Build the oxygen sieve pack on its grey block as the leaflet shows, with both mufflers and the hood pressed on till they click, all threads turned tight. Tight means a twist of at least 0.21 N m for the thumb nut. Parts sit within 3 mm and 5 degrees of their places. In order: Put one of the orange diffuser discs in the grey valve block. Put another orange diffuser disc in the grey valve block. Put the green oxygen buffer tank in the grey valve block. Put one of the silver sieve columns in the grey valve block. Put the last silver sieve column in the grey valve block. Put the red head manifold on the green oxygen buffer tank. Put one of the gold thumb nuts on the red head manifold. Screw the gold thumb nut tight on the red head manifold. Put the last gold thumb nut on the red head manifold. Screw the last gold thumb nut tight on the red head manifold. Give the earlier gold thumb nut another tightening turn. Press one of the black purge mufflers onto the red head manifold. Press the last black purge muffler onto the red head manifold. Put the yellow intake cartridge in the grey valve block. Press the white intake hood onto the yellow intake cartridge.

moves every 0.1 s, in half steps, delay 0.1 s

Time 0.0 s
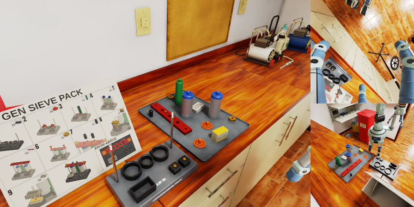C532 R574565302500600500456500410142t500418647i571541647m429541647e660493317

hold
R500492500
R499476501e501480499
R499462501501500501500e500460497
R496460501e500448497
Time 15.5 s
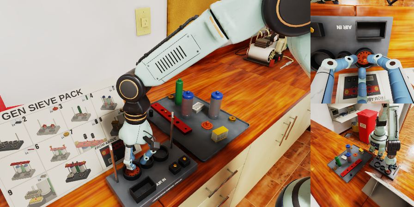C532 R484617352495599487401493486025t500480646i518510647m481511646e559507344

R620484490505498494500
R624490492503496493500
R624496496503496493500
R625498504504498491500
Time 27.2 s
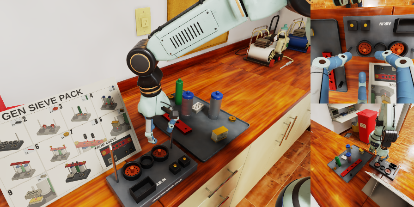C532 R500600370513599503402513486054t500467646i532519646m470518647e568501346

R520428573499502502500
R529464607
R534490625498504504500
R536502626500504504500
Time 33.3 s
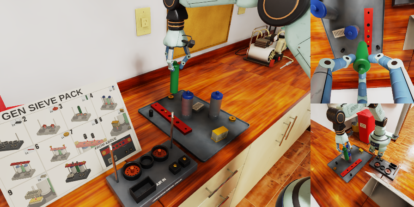C532 R515578438500600501400500494029t500476646i519511646m481511647e574510374

R458508383
R458508383
R459510381
R457510380
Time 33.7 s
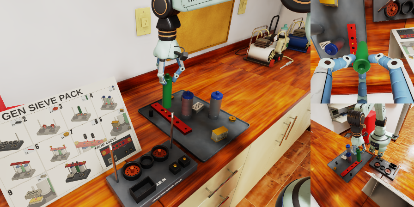C532 R507580412501600501400501494029t500476646i519511646m481511647e575502360

R456508382500500500500
R457510385
R458516383
R460522388
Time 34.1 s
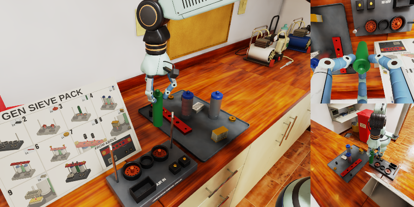C532 R497583386501600501400501494029t500476646i519511646m481511647e574498350

R464530403
R472538422
R482542452
R493538477
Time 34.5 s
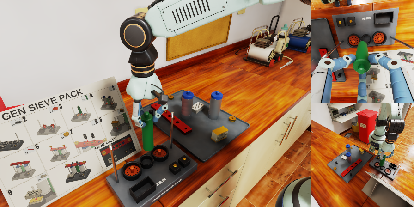C532 R490589364501600501400501494029t500476646i519511646m481511647e570499343

R497524492
Ri481488490m521485488
hold
hold
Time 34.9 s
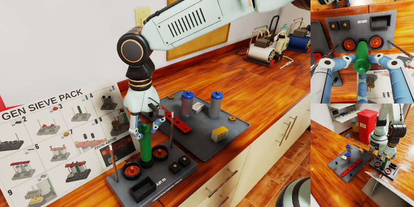C532 R489595361501600501400501494029t500476646i519511646m481511647e568500342

R500502500
R500506500
R500508500501500498500
R500510500
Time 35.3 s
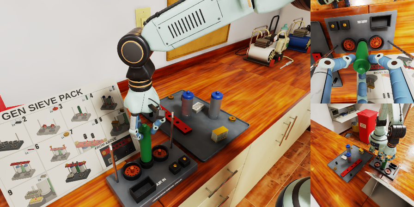C532 R489596361501600501400501494029t500476646i519511646m481511647e568500342

R500510500
R500510500
R500508500
R500508500
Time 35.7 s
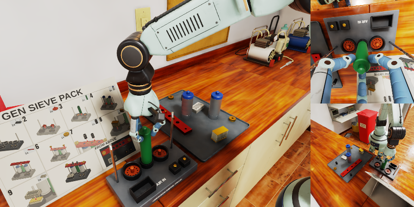C532 R489598361502600501400502494029t500476646i519511646m481511647e567501343

R500510500
R500510500
R500510500
R500510500
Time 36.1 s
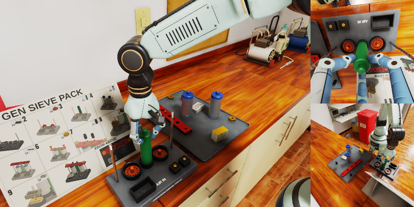C532 R489600361502600501400502494029t500476646i519511646m481511647e566501343

R500510500
R500510500
R500510500
R500510500
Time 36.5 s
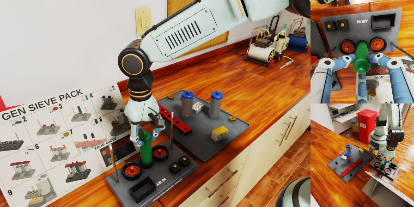C532 R489602361501600501400501494029t500476646i519511646m481511647e565502343

R500500500
hold
hold
R500500500
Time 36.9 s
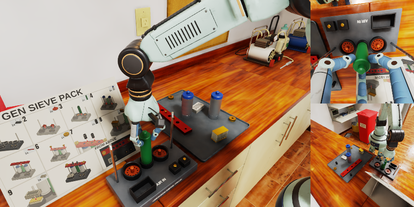C532 R489602361502600501400502494029t500476646i519511646m481511647e565502343

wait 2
Rt500509497i490494496m511492495
Rt500500501i499500500m501500500
Rt500498500i502501500m498501500
Rt500496500i503502500m497502500
Rt500494499i506503500m493504499
Rt500494499i506504500
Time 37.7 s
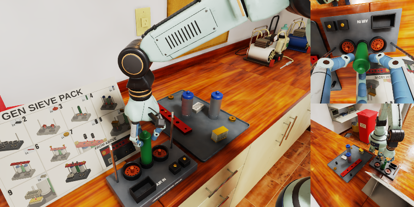C532 R489602361502600501400502494036t500472647i522512646m478512647e565502343

Rt500498500i504503500
Rm498501500
hold
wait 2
R500482500t500490500i509505500m491505500
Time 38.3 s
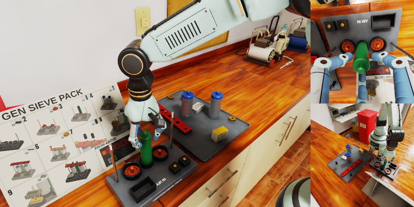C532 R489602361502600501400502494046t500469647i527516646m473515646e565502343

R502462501
R505442504m493504500
R509428515
R527434547
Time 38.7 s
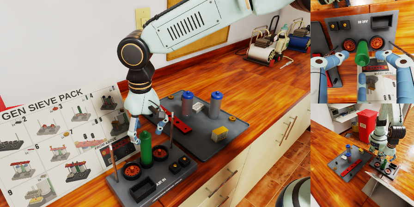C532 R489595361501600501400501494064t500459647i534520646m465520646e568500342

R546450580
R557472598
R558486605
R560494606
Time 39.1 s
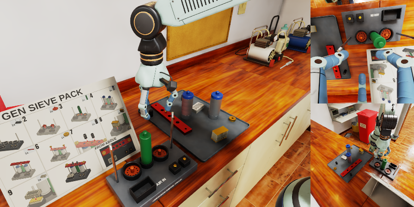C532 R498583376501600501400501494066t500459647i535521646m465520646e576496346

R562496607
R562498607502498501500
R560498606
R561498608500500500500
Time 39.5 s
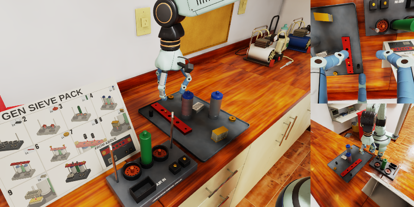C532 R511582400500600500400500493066t500459647i536521646m465520646e581496353

R560500606
R560510606
R556524600
R546546580
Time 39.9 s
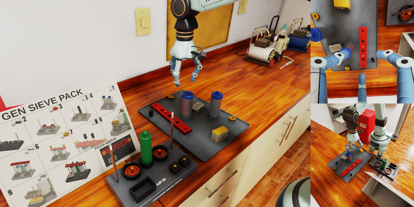C532 R524583424500600500400500493066t500459647i536521646m465520646e583499363

R530562555
R516560529
R506548511
R501526503
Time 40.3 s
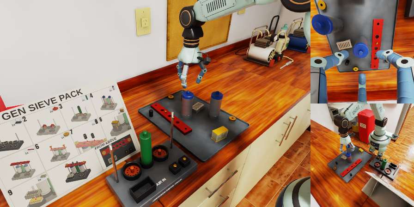C532 R531594437500600500400500493066t500459647i536521646m465520646e582504371

hold
R500500500
hold
R500502500
R501514498
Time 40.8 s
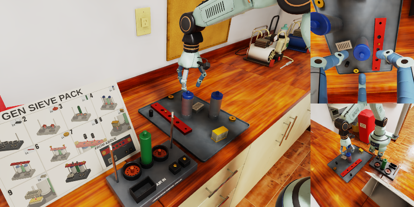C532 R532598437500600501400500493066t500459647i536521646m465520646e582505372

R503528499
R503542499499500502500
R500548500
R500542500
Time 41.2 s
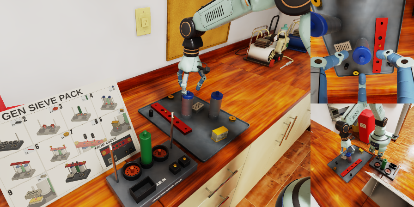C532 R532603437500600500400500493066t500459647i536521646m465520646e581506373

R500532500
R500516500
hold
hold
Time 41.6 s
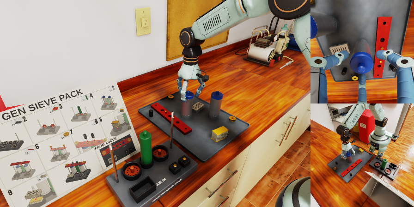C532 R532610437500600500400500493066t500459647i536521646m465520646e580508375

Rt500505500i496498500m504498500
hold
Rt500505500i496498500m504498500
Rt500505500i496498500m504498500
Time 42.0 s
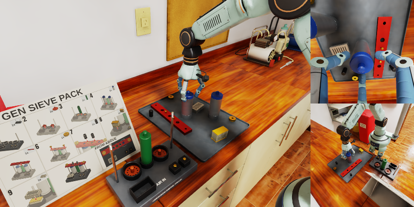C532 R532610437500600500400500493059t500463647i533519646m468519646e580508375

Rt500505500i496498500m504498500
Rt500505500i496498500m504498500
Rt500501500i496498500m504498500
Rt500499500i496497500m504498500
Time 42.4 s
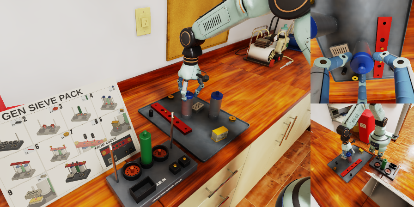C532 R532610437500600500400500493049t500468647i528517646m472516646e580508375

Rm504497500
Rt500502500i499500500m501499500
Rt500511497i490494496m511494496
Rt500519493i480489490m521489490
Rt500523490i473485486m527485485
R500500500t500522491m526484486
hold
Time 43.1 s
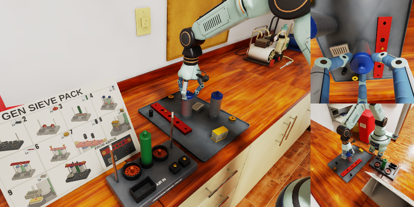C532 R532610437500600500400500493043t500470646i525515646m475515646e580508375

Ri475485487
hold
R500496500
R500482500
R500462500
R498440495
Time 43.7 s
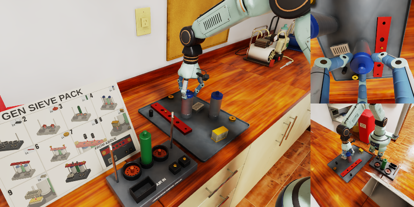C532 R532608437500600500400500493043t500470646i525515646m475515646e580508375

R492418488
R483404470
R468402453
R456412432
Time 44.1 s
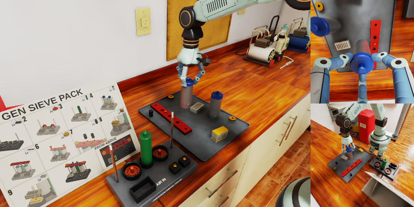C532 R529590433499600501400499493043t500470646i525515646m475515646e583503369

R444426416
R438444404
R435456401
R435462401
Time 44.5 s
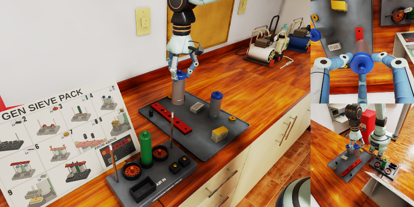C532 R517575414500600501400500493043t500470646i525515646m475515646e583497359

R433462400500502500500
R434464398
R434464398
R435464401
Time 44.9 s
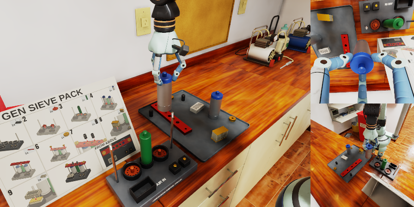C532 R503567391500600501400500494043t500470646i525515646m475515646e580495350

R435464401
R432468397
R433478400
R436506403
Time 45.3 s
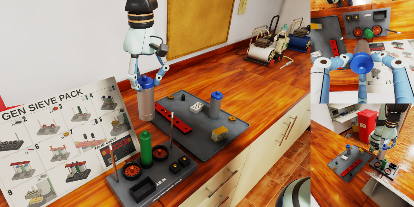C532 R489560369500600501400500494043t500470646i525515646m475515646e573497344

R442540410t500521492i475486487m526485486
R458578437
R479604469
R493608490
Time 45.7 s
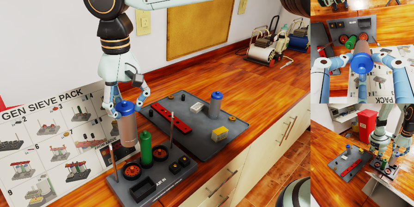C532 R478572352501600501400501494043t500470646i525515646m475515646e564502339

R500594500
R501574503
R502552501
R502526501
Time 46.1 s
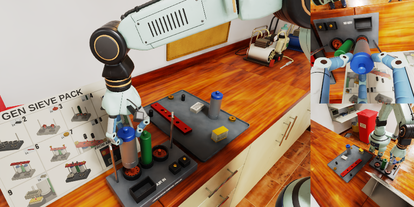C532 R477591352500600501400500494043t500470646i525515646m475515646e561505339

hold
hold
hold
R500500500
R503504499
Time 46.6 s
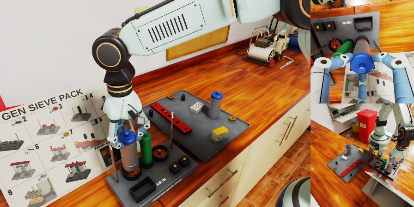C532 R478593352500600501400500494043t500470646i525515646m475515646e560505339

R503508499
R503510499
R502510501
R500508500
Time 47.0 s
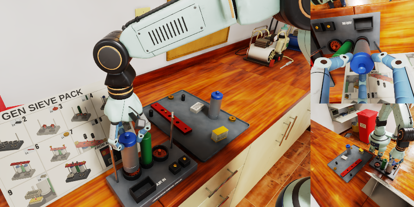C532 R478595352500600501400500494043t500470646i525515646m475515646e560505339

R500508500
R500510500500498500500
R500510500
R500508500
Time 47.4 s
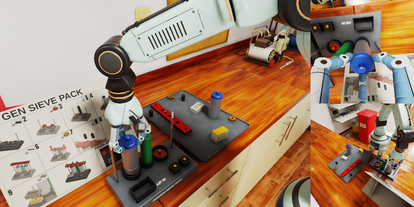C532 R478598352500600501400500493043t500470646i525515646m475515646e559506340

R500508500
R502508501
R502510501
R500510500i474487487
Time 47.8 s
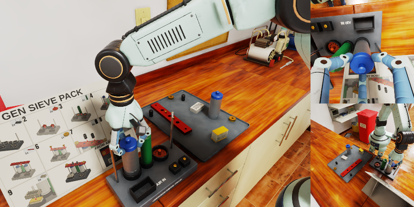C532 R478600352500600501400500493043t500470646i525515646m475515646e559506340

R500508500
R500498500
hold
hold
hold
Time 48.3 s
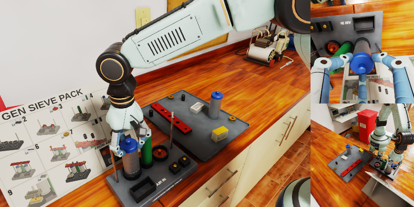C532 R478601352500600501400500493043t500470646i525515645m475515646e559507340

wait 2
R500500500t500519493i477487489m524486488
Rt500509497i489494496m512493496
Rt500499500i501500500m499500500
Rt500498500i502501500m498501500
Rt500496500i503502500m497502500
Ri503502500m497502500
Rt500497500
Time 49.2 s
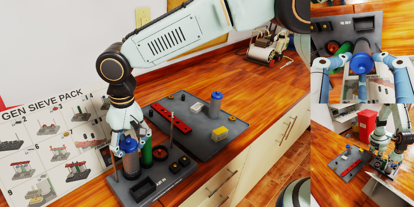C532 R478601352500600501400500493049t500467646i527517646m472517646e559507340

Ri503501500m497501500
hold
Rt500499500
Ri502500501
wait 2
R500482500t500496500i504502500m496502500
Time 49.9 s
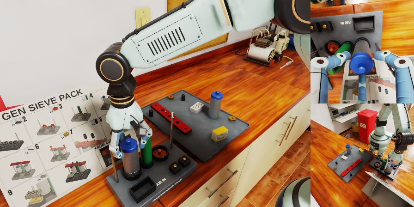C532 R478601352500600501400500493057t500463646i532518647m469518646e559507340

R502462501i503502500
R508442506
R520432518
R546440545
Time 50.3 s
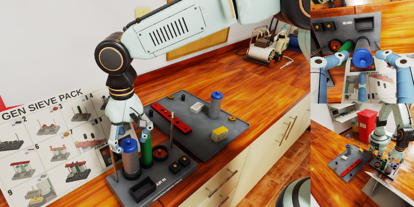C532 R479594352500600501400500493064t500460646i535520647m465520646e561504340

R572456569
R587474580
R591486585
R591494585
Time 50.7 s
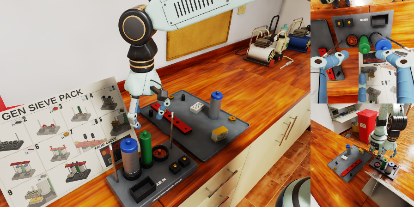C532 R492584366499600501400499493065t500459646i535520647m465520646e574497343

R591498586
R592498587
R592498587
R591500585501502498500
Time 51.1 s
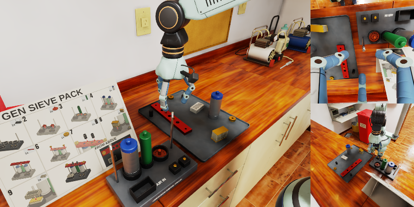C532 R512583385499600500400499493065t500459646i535520647m465520646e586492346

R591500587
R591498587
R592498587
R591500587
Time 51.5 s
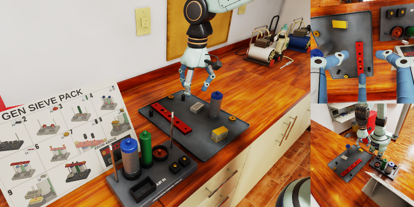C532 R532582404499600500400499494065t500459646i535520647m465520646e594490349

R591504587501500498500
R589514586
R585526584
R570546569
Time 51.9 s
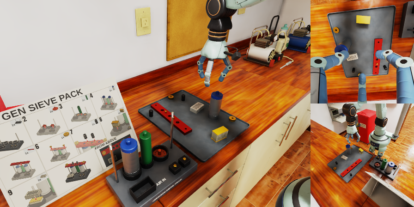C532 R552583423499600500400499494065t500459646i535520647m465520646e598491355

R553558552
R530558531
R511550514
R503530503
